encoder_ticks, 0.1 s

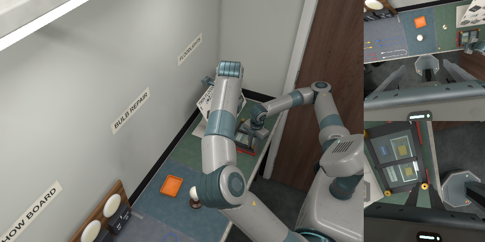R joints 75 75 -83 127 82 -86 162, 443 -403 53, 0 0 -100, -94 35 0, 31. L joints 140 12 -92 80 -43 105 -106, 461 -7 547, 0 0 -100, 0 -100 0, 128. Torso joints 657. Base. Camera 208 673 1329, 38 -60 -71, -87 -49 -6
2899,2903,1107,3492,2986,1065,3894,31,3636,2183,1003,2958,1562,3245,842,128,657,0,0,2048

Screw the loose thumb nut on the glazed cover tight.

2898,2908,1109,3493,2988,1064,3610,31,3636,2183,1003,2958,1562,3245,842,128,657,0,0,2048
